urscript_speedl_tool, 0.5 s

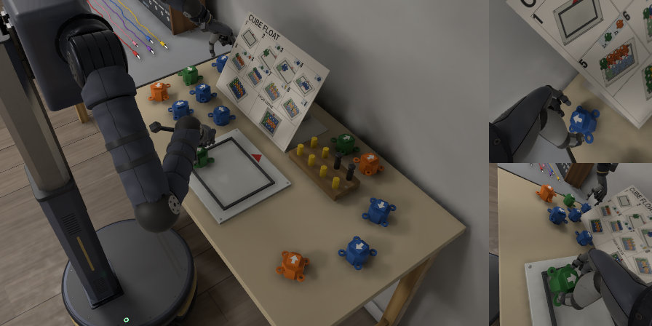R -145 1029 993, 0 100 0, 18 0 98, 33, tips 15 15 125, 15 80 126, 6 45 64, -10 42 57, -22 41 52. L -82 1008 1501, 0 100 0, -95 0 -32, 41, tips 15 -8 124, 15 -85 125, 6 -44 74, -10 -40 66, -22 -39 59. Camera 1089, 0 74 68, 100 0 0

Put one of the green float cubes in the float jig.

speedl(in_tool([0.004, 0.000, 0.011, 0.00, 0.00, 0.00]), a=5) # right
rq_move(176) # right
set_thumb([0.002, -0.015, 0.003]) # right
set_index([0.000, 0.013, 0.002]) # right
set_middle([0.000, 0.000, 0.000]) # right
set_ring([0.000, 0.000, 0.000]) # right
set_little([0.000, 0.000, 0.000]) # right
speedl(in_tool([0.000, 0.000, 0.000, 0.00, 0.00, 0.00]), a=5) # left
rq_move(146) # left
set_thumb([0.000, 0.000, 0.000]) # left
set_index([0.000, 0.000, 0.000]) # left
set_middle([0.000, 0.000, 0.000]) # left
set_ring([0.000, 0.000, 0.000]) # left
set_little([0.000, 0.000, 0.000]) # left
